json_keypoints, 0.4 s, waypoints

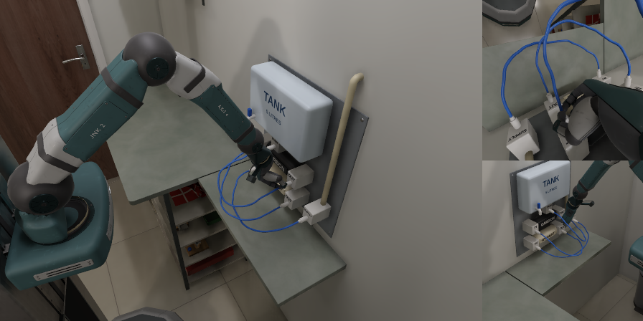R 654 56 1049, 66 -45 -60, -12 72 -68, 0, tips 19 39 104, 19 54 106, 7 44 65. Camera 287 -561 1775, 26 71 -65, 94 -34 0
{"arm": {"points": [574.7, 110.3, 1120.3, 655.4, 48.7, 1055.5, 652.9, 63.1, 1041.8], "thumb": [18.6, 38.7, 104.4], "index": [19.2, 53.7, 105.9], "middle": [6.7, 43.9, 65.1]}}

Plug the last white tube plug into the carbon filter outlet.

{"arm": {"points": [577.9, 111.3, 1121.8, 659.1, 49.7, 1057.5, 656.7, 64.4, 1043.7], "thumb": [20.6, 57.7, 93.4], "index": [23.3, 34.7, 95.0], "middle": [6.7, 44.9, 63.1]}}
